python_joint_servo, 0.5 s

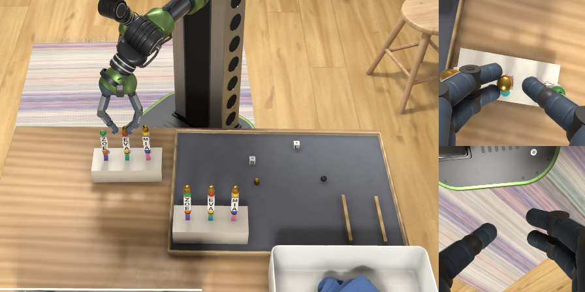R joints -20 -12 37 14 -63 10, 73 -199 641, 0 0 -100, 100 0 0, 27, tips 0 -23 145, 12 22 147, -12 22 147. L joints 11 5 90 25 -55 108, 602 318 984, 30 30 -91, 71 -70 0, 19, tips 0 18 146, 12 -17 146, -12 -18 147. Torso joints 819. Base. Camera 1330 1181 2102, -54 -42 -73, -63 78 2
right.servo_j([-0.357, -0.209, 0.638, 0.246, -1.106, 0.166])
right.gripper.move(0.027)
right.move_thumb(0.000, -0.023, 0.145)
right.move_index(0.012, 0.022, 0.147)
right.move_middle(-0.012, 0.022, 0.147)
left.servo_j([0.193, 0.079, 1.577, 0.437, -0.962, 1.889])
left.gripper.move(0.019)
left.move_thumb(0.000, 0.018, 0.146)
left.move_index(0.012, -0.017, 0.146)
left.move_middle(-0.012, -0.018, 0.147)
torso.move(0.819)
base.move(0.000, 0.000, 0.000)

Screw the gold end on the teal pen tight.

right.move_thumb(0.000, -0.023, 0.146)
right.move_index(0.012, 0.021, 0.147)
right.move_middle(-0.012, 0.021, 0.147)
left.servo_j([0.203, 0.079, 1.578, 0.449, -0.972, 1.869])
left.gripper.move(0.010)
left.move_thumb(0.000, 0.013, 0.146)
left.move_index(0.012, -0.013, 0.147)
left.move_middle(-0.012, -0.012, 0.147)
